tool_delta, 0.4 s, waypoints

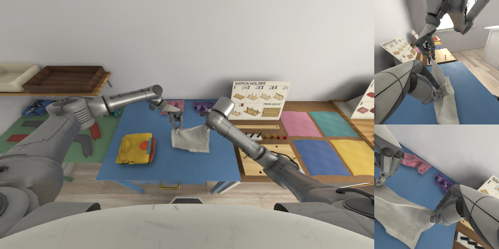R 125 614 434, -7 98 -21, 0 21 98, 0, tips 17 41 136, 18 57 136, 7 48 68, -11 47 60. L -57 624 431, 13 88 -46, -99 8 -14, 0, tips 17 -42 134, 18 -59 135, 7 -48 68, -11 -47 60. Base. Head 0 54. Camera 1577, 0 81 58, 100 0 0

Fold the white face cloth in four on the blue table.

R498540522496500499500t503524491i504479492m500500500r500500500 L454498511501486502500t501484494i502515494m500500500r500501500 B500500500
